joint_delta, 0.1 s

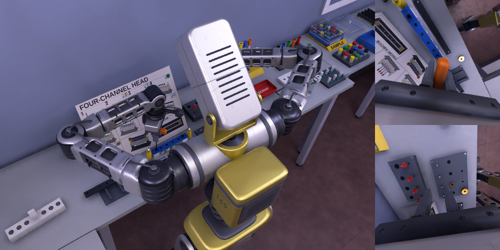R joints 96 64 -106 110 -91 79 -45, 408 -289 172, 0 0 -100, -100 -3 0, 26. L joints 82 30 -86 118 84 -94 133, 344 66 199, 0 0 -100, -71 71 0, 15. Torso joints 473. Base. Camera -383 428 1216, 54 -37 -76, -53 -84 3

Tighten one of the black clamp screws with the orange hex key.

L491500498499490503559485 B500500500
